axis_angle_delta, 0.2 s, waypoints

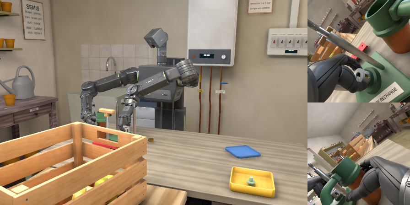R 572 -114 915, 4 100 -7, 100 -4 0, 75, tips 13 -5 104, 17 83 105, 3 83 105, -11 83 102, -23 82 89. L 567 32 903, 5 15 -99, -100 7 -4, 30, tips 12 -17 104, 20 -59 105, 5 -59 105, -9 -36 47, -18 -35 43. Base. Camera 1689 730 1302, -88 -43 -20, -43 90 1

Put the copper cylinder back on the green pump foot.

right position: 0.1 0.0 0.0; rotation: -0.38 -0.52 0.77 0.7; gripper: 6.3; thumb: 0.0 0.7 0.0; index: 0.0 -0.6 0.0; middle: 0.0 -0.5 0.0; ring: 0.0 -0.4 0.0; little: 0.0 -0.5 0.2
left position: 0.0 0.0 -0.1; rotation: 0.05 1.00 0.01 0.1; gripper: 1.6; thumb: -0.1 0.0 0.0; index: 0.0 0.1 0.0; middle: 0.0 0.1 0.0; ring: 0.0 0.1 0.0; little: 0.0 0.0 0.0
